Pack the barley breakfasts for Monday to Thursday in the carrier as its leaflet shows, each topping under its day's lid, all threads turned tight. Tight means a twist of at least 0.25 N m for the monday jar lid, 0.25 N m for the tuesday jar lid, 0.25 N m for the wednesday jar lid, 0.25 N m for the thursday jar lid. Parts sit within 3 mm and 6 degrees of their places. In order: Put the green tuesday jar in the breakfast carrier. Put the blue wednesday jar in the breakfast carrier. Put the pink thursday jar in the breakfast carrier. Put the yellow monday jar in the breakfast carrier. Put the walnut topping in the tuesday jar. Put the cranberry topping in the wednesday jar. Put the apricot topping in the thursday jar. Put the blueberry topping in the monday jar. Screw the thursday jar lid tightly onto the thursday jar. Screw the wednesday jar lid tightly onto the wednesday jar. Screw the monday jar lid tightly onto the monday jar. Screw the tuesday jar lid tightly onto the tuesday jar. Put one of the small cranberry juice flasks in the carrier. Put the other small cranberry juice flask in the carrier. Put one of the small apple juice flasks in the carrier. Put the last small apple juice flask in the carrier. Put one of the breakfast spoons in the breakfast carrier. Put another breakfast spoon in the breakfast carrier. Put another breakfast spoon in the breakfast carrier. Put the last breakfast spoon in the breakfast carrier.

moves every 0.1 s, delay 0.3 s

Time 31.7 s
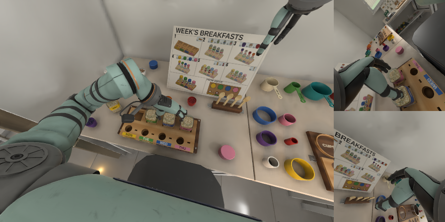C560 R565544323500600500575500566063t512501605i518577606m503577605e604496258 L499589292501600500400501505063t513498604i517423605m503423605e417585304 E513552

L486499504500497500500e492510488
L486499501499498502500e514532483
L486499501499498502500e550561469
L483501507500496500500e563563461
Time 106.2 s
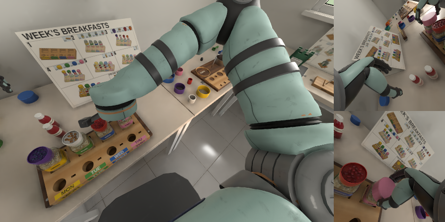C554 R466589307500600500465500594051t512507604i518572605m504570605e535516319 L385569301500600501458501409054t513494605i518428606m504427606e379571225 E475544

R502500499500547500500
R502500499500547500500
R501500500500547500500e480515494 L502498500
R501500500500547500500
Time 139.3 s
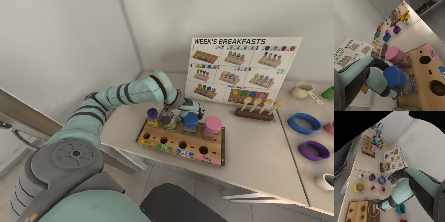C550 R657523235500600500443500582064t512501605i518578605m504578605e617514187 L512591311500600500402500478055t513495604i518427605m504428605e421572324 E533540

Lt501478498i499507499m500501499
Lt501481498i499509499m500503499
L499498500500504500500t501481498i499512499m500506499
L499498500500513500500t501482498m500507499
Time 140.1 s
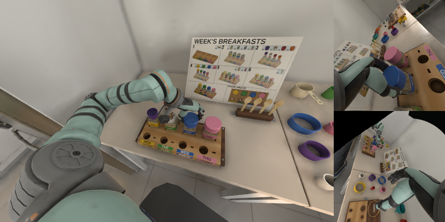C550 R657523235500600500443500582064t512501605i518578605m504578605e616514187 L512591311500600500401500488051t513493604i517429605m503430605e421573324 E533540

L499499499500546500500
L499499499500546500500
L498499499500546500500e531495510
L498499500501547499500
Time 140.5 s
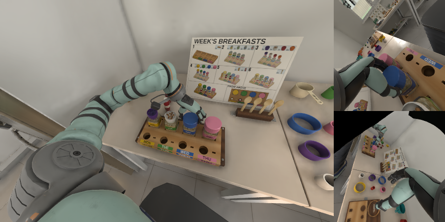C550 R657523235500600500443500582064t512501605i518578605m504578605e616514187 L512592311500600500409500542051t514493604i517428605m503430605e425576324 E533540

L499499500501543499500
L498499499500535500500t499482498
L498499500500526501500
L498499500501517501500
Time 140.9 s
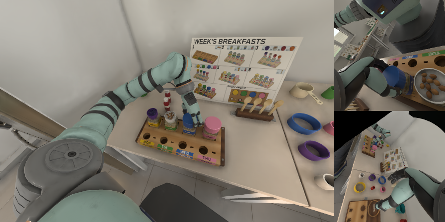C550 R657523235500600500443500582064t512501605i518578605m504578605e616514187 L512592311501600500460501592051t513493604i517428605m503430605e437574328 E533540

L498498500501510500500
hold
L499499500
hold
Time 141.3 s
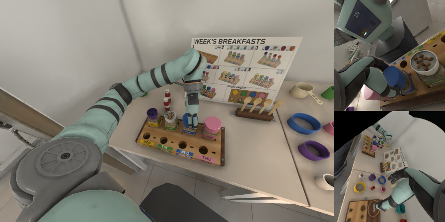C550 R656523235500600500443500582064t512501605i518578605m504578605e616514187 L512592311500600499501501600051t512492604i517428605m503430605e446568330 E533540

hold
Lt500487499i500509500m501505500
Lt500496500i500503500m500502500
Lt500501500i500499500m500499500
Lt500501500i500499500
Lt500502500i500499500m500498500
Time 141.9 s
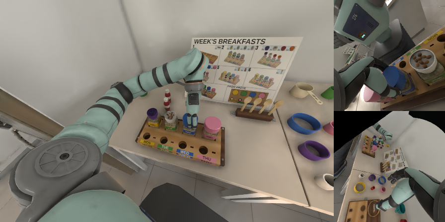C550 R657523235500600500443500582064t512501605i518578605m504578605e616514187 L512592311500600500505500600051t512493604i517428605m503429605e446568331 E533540

Lt500502500i500498500m500498500
Lt500506500i500495500m500495500
Lt500505500
Lt501503500i500498500
hold
L499498499500499500500m501500500
L499499499500491500500
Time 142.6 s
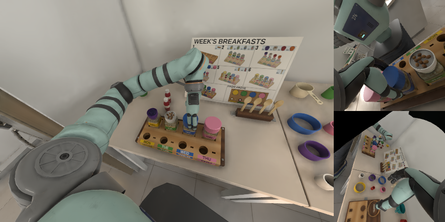C550 R657523235500600500443500582064t512501605i518578605m504578605e616514187 L512592311500600500505500600063t512498604i517422605m503424605e446568331 E533540

L498499500500482500500e489512496
L498499500500473500500
L498499500500466500500
L498499500500457499500
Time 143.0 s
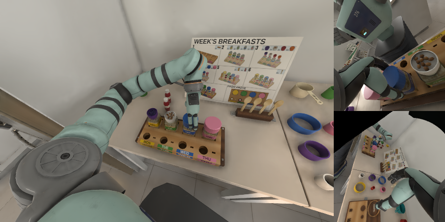C550 R657523234500600500443500582064t512501605i518578605m504578605e616514187 L512592311500600500495500600064t513499604i517422605m504423605e445568330 E533540

L498499500500449499500e467514488
L499499499499446500500
L499499499499447499500e471503490
L499498500500449499500
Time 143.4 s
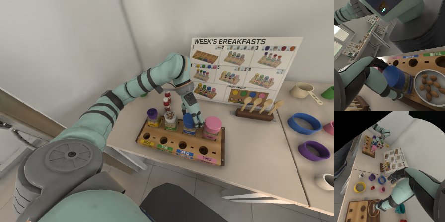C550 R657523234500600500443500582064t512501605i518578605m504578605e616514187 L512592311500600500440500580064t513499604i517422605m504423605e435574327 E533540

L499498500500453499500e487493497
L499499499500464499500
L499499499500475499500
L499499499500486500500
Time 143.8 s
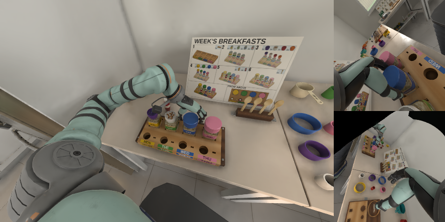C550 R657523235500600500443500582064t512501605i518578605m504578605e617514187 L512592311500600500401500512064t513499604i517422605m504423605e422574323 E533540

L499498500500494500500
hold
hold
Lt500497500i500504500m500503500
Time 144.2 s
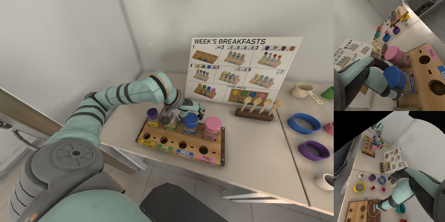C550 R657523235500600500443500582064t512501605i518578605m504578605e617514187 L512592311501600500402501480064t513499604i517422605m504423605e421572324 E533540

L499499499t500491500i500509500m500508500
Lt500487500i500513500m500512500
Lt500488500i500512500m500512500
Lt500496500i500502500m500499500
Lt500489500i500505500m500499499
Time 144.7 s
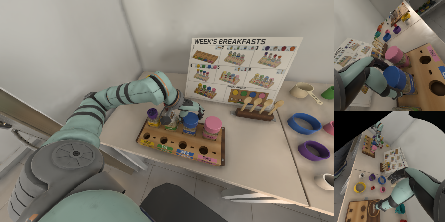C550 R657523235500600500443500582064t512501605i518578605m504578605e617514187 L512592311501600500402501478058t513496604i517426605m504426605e421571324 E533540

Lt501482499i500509500m500501499
Li500510499m500504499
L499499499500501500500t501482498i500512499m500505499
L499499499500509500500t501483498
L499499499500518500500
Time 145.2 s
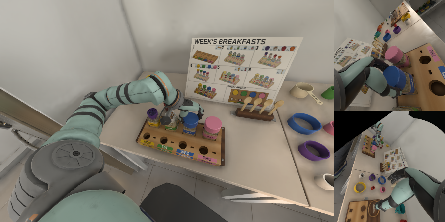C550 R657523235500600500443500582064t512501605i518578605m504578605e617514187 L512592311501600500402501478051t513493605i518429606m504429605e421571324 E533540

L499499499500527500500e503510497
L499499500500534500500
L499499500500540500500e513508502
L499499499500544500500
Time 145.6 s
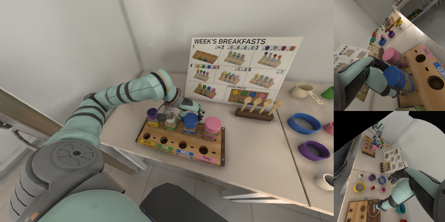C550 R657523235500600500443500582064t512501605i518578605m504578605e617514187 L512592311500600500400500497051t513493605i518429605m503430605e420572324 E533540

L499499499501546500500
L499499499501547500500e530498510
L498499499500547500500
L498499500500545500500
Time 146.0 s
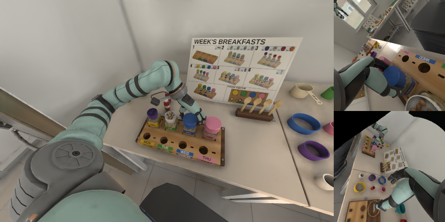C550 R657523235500600500443500582064t512501605i518578605m504578605e617514187 L512592311500600500418500557051t513492605i518428605m503429605e425575324 E533540

L498499500500539500500
L498499499501532500500
L499499500501522500500
L499499500500513500500
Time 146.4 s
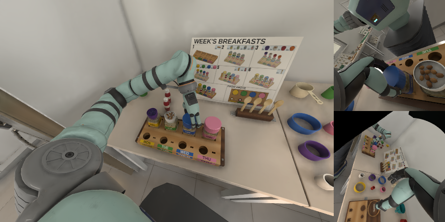C550 R657523234500600500443500582064t512501605i518578605m504578605e616514187 L512592311501600499467501594051t513492605i518428605m503429605e438572329 E533540

L498499500500506500500
hold
hold
Lt500492500i500506500m500503500
